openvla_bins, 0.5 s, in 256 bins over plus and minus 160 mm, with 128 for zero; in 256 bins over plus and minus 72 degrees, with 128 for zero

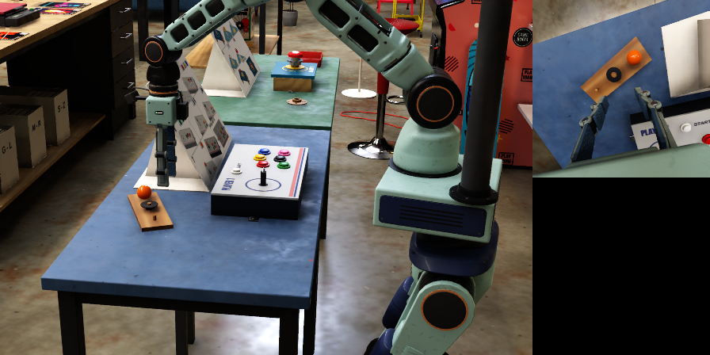R -226 -12 1763, -1 94 34, 11 -34 93, 60. Base. Camera 1579, 2 -93 -36

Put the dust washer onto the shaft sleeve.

98 147 129 128 128 128 110 128 128 128
